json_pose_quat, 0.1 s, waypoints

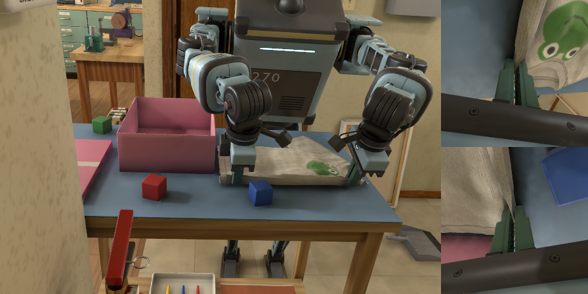R 629 -152 22, -28 -2 -96, 96 8 -28, 4. L 610 113 21, -33 -3 -94, -94 -8 33, 4. Base. Camera 1342 -193 434, -90 0 -43, -3 100 5
{"right": {"position": [0.629, -0.152, 0.022], "rotation": [0.098, -0.669, -0.729, 0.105], "gripper": 0.004}, "left": {"position": [0.610, 0.113, 0.021], "rotation": [0.124, 0.726, -0.668, -0.112], "gripper": 0.004}, "base": [0.000, 0.000, 0.000]}

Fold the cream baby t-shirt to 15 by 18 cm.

{"right": {"position": [0.632, -0.152, 0.025], "rotation": [0.100, -0.668, -0.730, 0.105], "gripper": 0.028}, "left": {"position": [0.612, 0.114, 0.025], "rotation": [0.127, 0.725, -0.667, -0.114], "gripper": 0.028}, "base": [0.000, 0.000, 0.001]}
